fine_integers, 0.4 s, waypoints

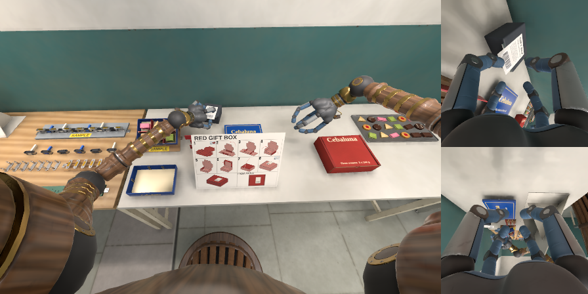R 724 -348 1043, -6 59 -81, -78 47 41, 40, tips 0 -30 179, 30 0 179, 0 30 178, -30 0 179. L 827 151 979, 75 -34 -57, 66 48 58, 68, tips 0 44 179, 44 0 179, 0 -43 179, -44 0 179. Base. Head 5 55. Camera 110 5 1684, 57 5 -82, 9 -100 0
72423,-34765,104295,-12436,25062,8578,3986,0,-2959,17892,2968,14,17870,-1,2987,17846,-2968,-34,17867,82677,15115,97866,12453,18004,2064,6779,0,4399,17870,4356,43,17896,20,-4340,17907,-4387,29,17875,0,0,0,861,9606

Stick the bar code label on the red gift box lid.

72428,-34753,104297,-12436,25063,8577,4009,0,-2922,17847,2962,14,17824,0,3005,17808,-2967,-33,17831,82948,14951,95371,12228,17710,2068,5694,0,3899,17870,3856,43,17896,20,-3740,17907,-3887,29,17875,-1,-24,-1,848,9608
